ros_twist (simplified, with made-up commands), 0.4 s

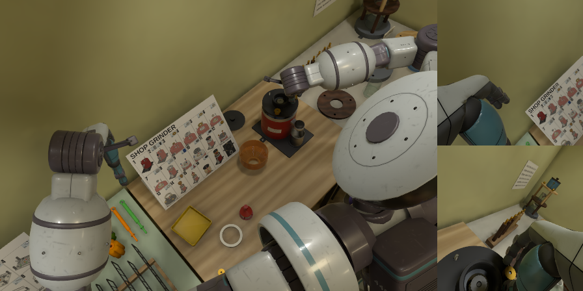R 649 -227 212, 3 -2 -100, 54 -84 4, 24, tips 18 37 152, 35 83 154, 7 80 154. L 517 480 509, 0 0 -100, -100 0 0, 119, tips 21 14 152, 30 -130 154, 6 -130 154. Base. Camera -4 361 1208, 51 -18 -85, -45 -89 -9

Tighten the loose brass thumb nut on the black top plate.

right_twist: {linear: {x: -0.002, y: 0.003, z: 0.032}, angular: {x: 0.00, y: 0.00, z: 0.00}}
right_gripper: {position: 0.034}
right_thumb: {thumb_x: 0.008, thumb_y: -0.010, thumb_z: 0.002}
right_index: {index_x: -0.001, index_y: -0.001, index_z: 0.000}
right_middle: {middle_x: 0.002, middle_y: 0.002, middle_z: 0.002}
left_twist: {linear: {x: 0.000, y: 0.000, z: 0.000}, angular: {x: 0.00, y: 0.00, z: 0.00}}
left_gripper: {position: 0.119}
left_thumb: {thumb_x: 0.000, thumb_y: 0.000, thumb_z: 0.000}
left_index: {index_x: 0.000, index_y: 0.000, index_z: 0.000}
left_middle: {middle_x: 0.000, middle_y: 0.000, middle_z: 0.000}
cmd_vel: {linear: {x: 0.000, y: 0.000}, angular: {z: 0.000}}
